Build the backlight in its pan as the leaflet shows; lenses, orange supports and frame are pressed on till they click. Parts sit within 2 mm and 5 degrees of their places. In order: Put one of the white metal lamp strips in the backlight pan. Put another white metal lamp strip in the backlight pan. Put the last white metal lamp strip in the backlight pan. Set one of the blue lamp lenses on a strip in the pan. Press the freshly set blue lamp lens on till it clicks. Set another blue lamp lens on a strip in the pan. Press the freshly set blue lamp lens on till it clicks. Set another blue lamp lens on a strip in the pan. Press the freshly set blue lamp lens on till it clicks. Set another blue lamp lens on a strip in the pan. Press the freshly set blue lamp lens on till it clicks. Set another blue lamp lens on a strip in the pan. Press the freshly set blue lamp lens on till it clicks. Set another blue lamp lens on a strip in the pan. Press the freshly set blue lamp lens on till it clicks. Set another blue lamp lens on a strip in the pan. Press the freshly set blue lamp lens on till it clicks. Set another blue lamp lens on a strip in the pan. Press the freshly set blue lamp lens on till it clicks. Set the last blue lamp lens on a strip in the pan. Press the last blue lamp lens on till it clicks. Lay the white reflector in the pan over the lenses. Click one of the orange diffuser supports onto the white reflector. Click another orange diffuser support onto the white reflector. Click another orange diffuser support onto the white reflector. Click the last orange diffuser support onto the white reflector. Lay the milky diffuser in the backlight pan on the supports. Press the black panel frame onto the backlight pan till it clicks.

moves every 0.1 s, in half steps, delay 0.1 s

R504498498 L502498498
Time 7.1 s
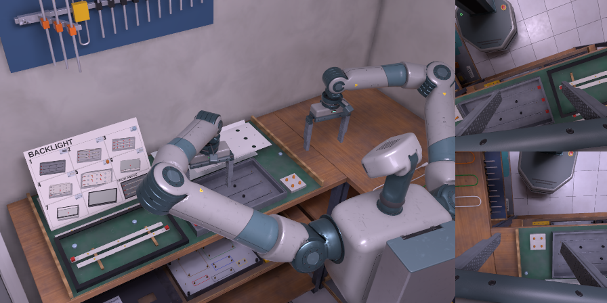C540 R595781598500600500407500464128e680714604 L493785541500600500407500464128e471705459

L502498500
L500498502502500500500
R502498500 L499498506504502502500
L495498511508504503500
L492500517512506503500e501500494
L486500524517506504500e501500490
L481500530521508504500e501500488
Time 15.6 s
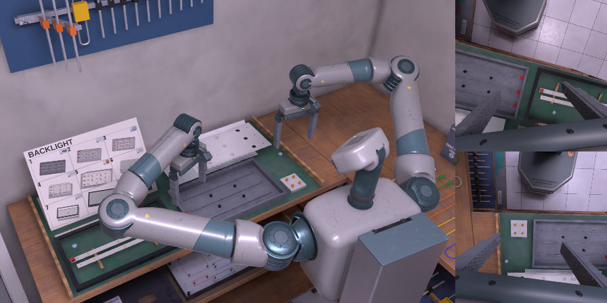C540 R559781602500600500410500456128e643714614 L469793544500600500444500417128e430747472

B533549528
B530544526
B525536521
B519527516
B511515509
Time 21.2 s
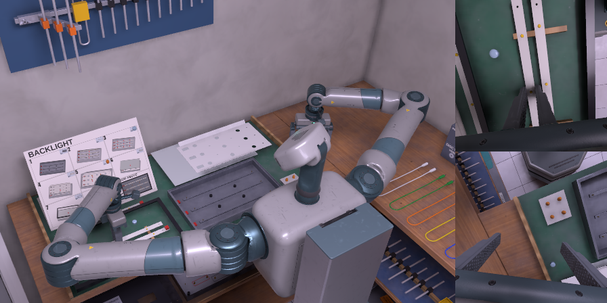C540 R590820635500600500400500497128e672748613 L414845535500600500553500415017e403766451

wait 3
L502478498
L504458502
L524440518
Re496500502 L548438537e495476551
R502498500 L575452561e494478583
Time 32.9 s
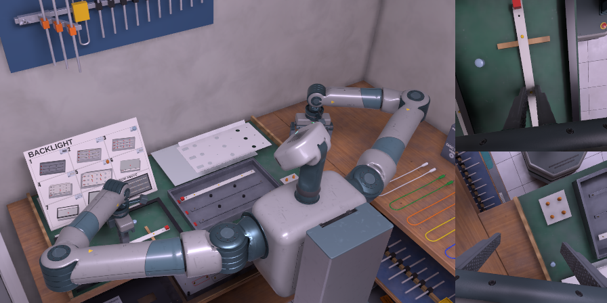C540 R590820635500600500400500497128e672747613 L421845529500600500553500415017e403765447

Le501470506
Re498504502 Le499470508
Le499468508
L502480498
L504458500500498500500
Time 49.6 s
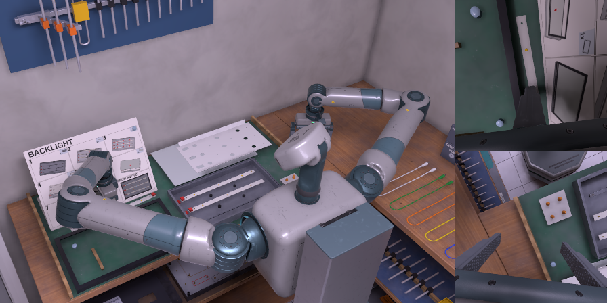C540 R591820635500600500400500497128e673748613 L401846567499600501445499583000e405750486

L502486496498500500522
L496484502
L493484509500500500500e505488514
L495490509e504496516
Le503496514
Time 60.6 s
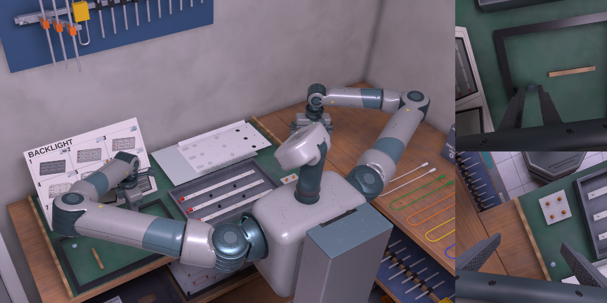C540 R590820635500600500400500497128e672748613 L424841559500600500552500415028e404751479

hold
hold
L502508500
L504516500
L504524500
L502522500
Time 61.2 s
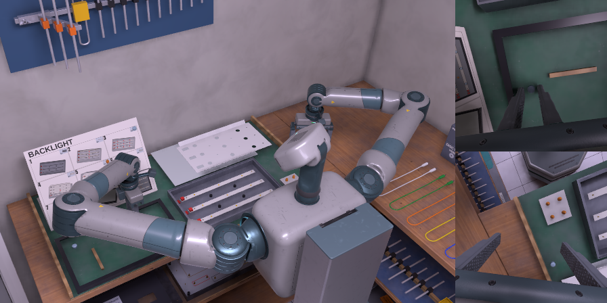C540 R590820635500600500400500497128e672748613 L425843559500600500553500415028e404751480

L500516498
L500508498
hold
hold
L502498498500500500472
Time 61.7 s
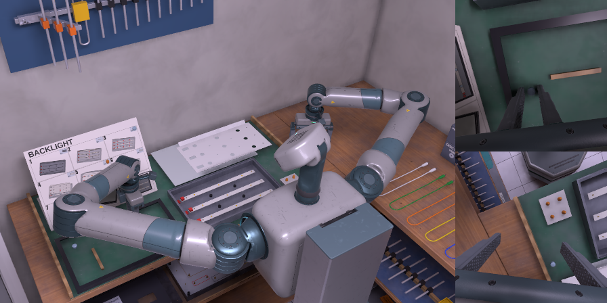C540 R590820635500600500400500497128e672748613 L425846559500600500552500415028e404753480

hold
hold
hold
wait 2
L500478500
L502458502
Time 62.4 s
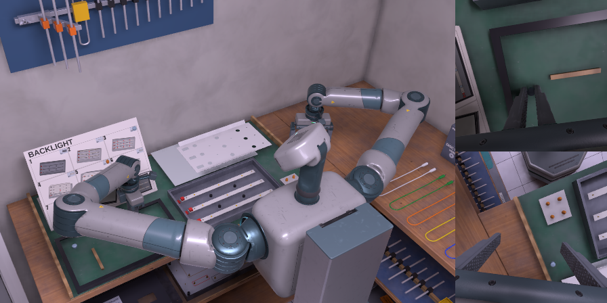C540 R590820635500600500400500497128e672748613 L425845559500600500552500415016e404752480

L517434510
L536424520
L566438539
L592462557e523470586
L610484571500500500500e529478606
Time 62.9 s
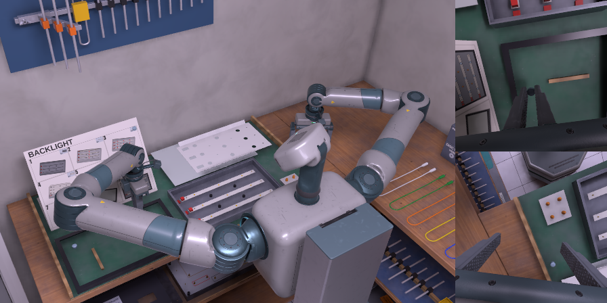C540 R590820635500600500400500497128e672748613 L433834564499600500553500415016e406747486

L618492576e538480619
L621496578
L622498576
L620498576
L620500576
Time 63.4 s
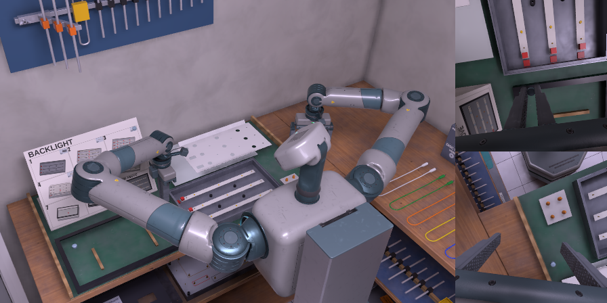C540 R591820635500600500400500497128e672748613 L458833581499600499553500415016e414744509

L618500574e564498610
L610504569e565500602
L588518555e557508585
L562532538
L536542520
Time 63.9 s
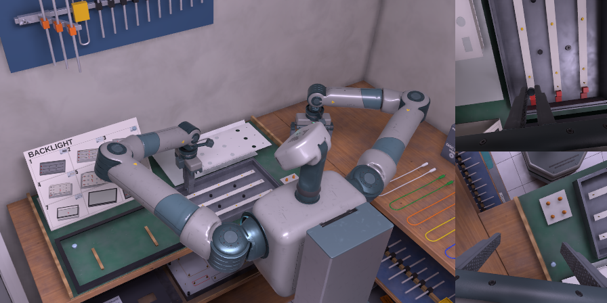C540 R591820636500600500400500497128e672748613 L476835593499600499553500415016e426744528

L517542508
L506530501
hold
hold
hold
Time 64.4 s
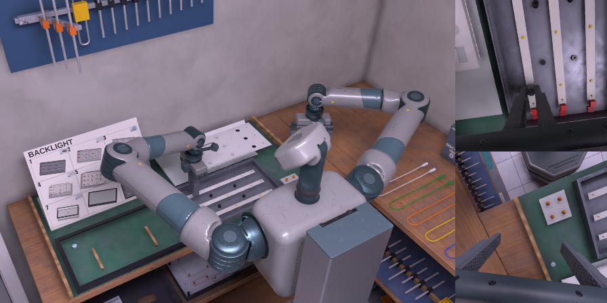C540 R591820635500600500400500497128e672748613 L478841594499600500553500415016e427748531

hold
L500506498
L500512498
L500514498
L500508498500500500510
L500502498500500500507
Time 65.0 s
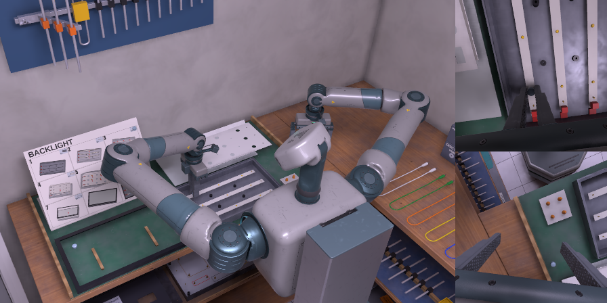C540 R591820636500600500400500497128e673748613 L478843594499600500553500415026e427749531

hold
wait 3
L500486498
L500476498
L500474498
hold
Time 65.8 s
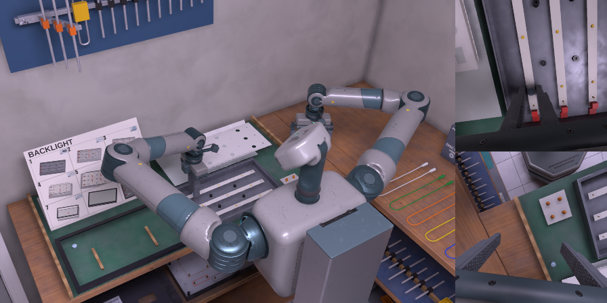C540 R591820636500600500400500497128e673748613 L478841594499600500553500415023e427748531

hold
hold
L498498496500500500477
hold
hold
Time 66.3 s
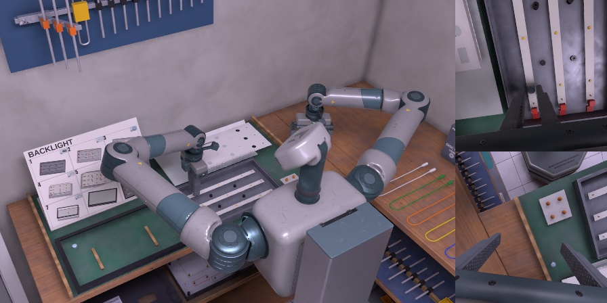C540 R591820636500600500400500497128e673748613 L478840594499600500553500415006e427747531

hold
L500500498
L500506498
L500514498
L500520498
L500520498
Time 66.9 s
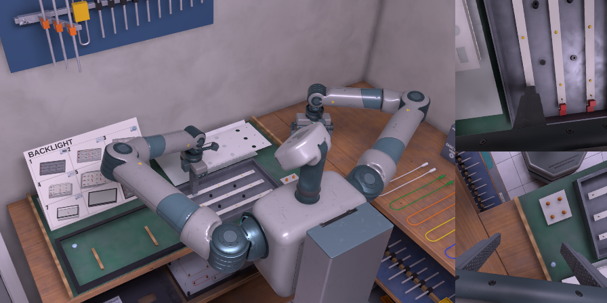C540 R591820635500600500400500497128e673748613 L478841594499600500553500415000e427748531

L500522498
hold
hold
hold
L500496496
L495474494
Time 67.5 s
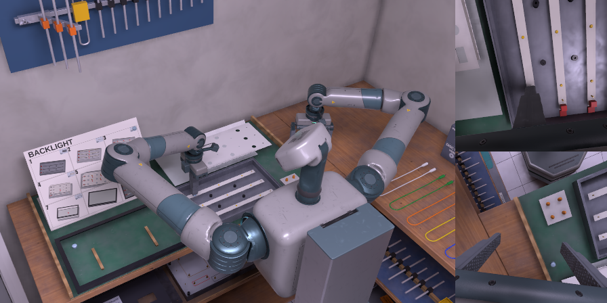C540 R591820635500600500400500497128e672748613 L478841594499600500553500415000e427749531

L472454479
L444440462e462462440
L411450439502500500500e445470413
L390470423502500500528e435484394
L377488416e434500386
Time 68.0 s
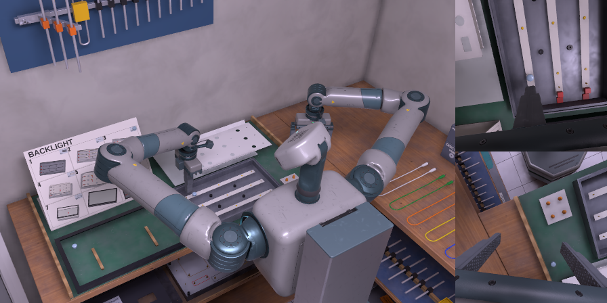C540 R591820635500600500400500497128e673748613 L467833587499600500553501415015e420743519

L373496414e438506382
L371498415e443510379
L371498415e452512382
L370498413498500500500e458512380
L370498413
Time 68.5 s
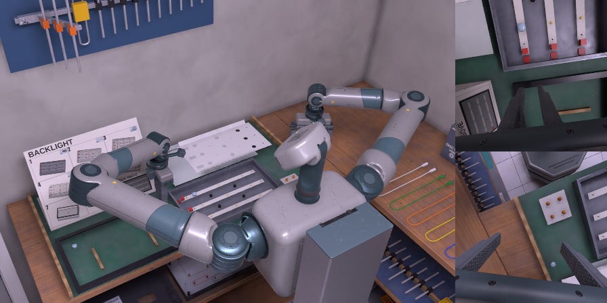C540 R591820635500600500400500497128e673748613 L444833573500600501553501415028e408745495

L370498413
L370498413
L370500413
L371500415e488516399
L371500415e492514406
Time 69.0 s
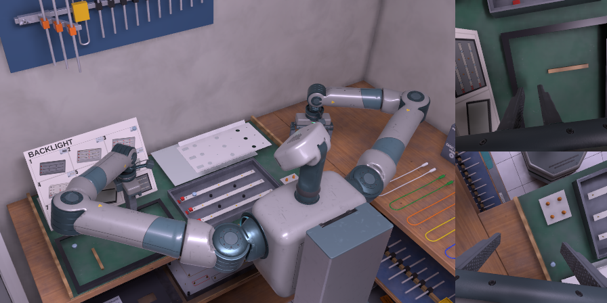C540 R590820635500600500400500497128e673748613 L418833556500600500553500415028e403749471

L371498415e497512410
L372498413e499514416
L373498414
L375500414
L381504420
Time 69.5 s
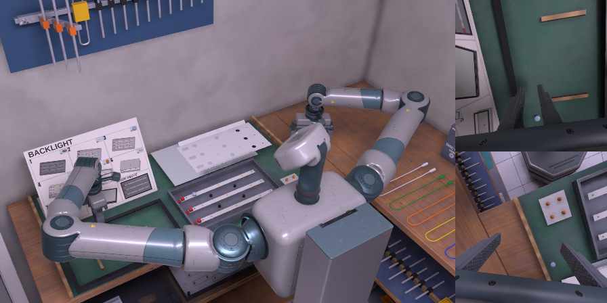C540 R590820635500600500400500497128e673748613 L393833540500600500553500415028e403752455

L403516436
L431532453
L459542472
L480546484
L493534493
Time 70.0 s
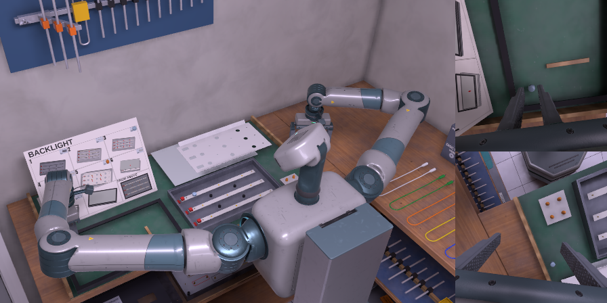C540 R590820635500600500400500497128e672748613 L377839529500600500553500415028e403756450

hold
hold
hold
hold
hold
hold
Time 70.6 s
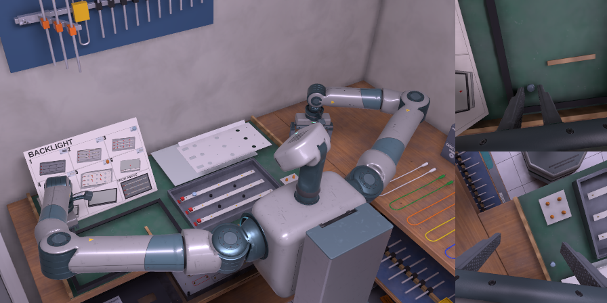C540 R590820635500600500400500497128e672748613 L377841529500600500553500415028e403756450

L502498500
L504498500
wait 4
L502506500
L502514500
L502522500
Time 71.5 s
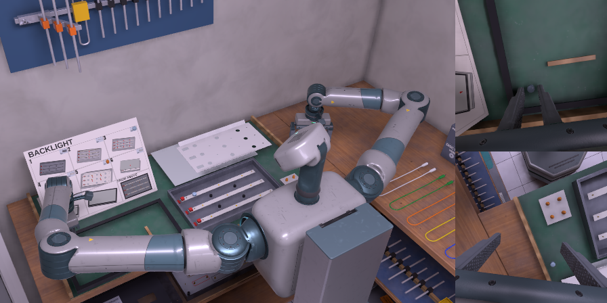C540 R590820635500600500400500497128e672748613 L377842529500600500553500415028e403757450

L500522500
Le499498510
L502508500
hold
hold
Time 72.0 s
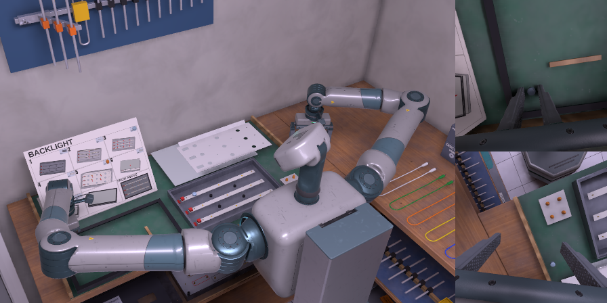C540 R590820635500600500400500497128e672748613 L377846529500600500553500415028e403757451

hold
L500498498500500500472
hold
hold
L502498500
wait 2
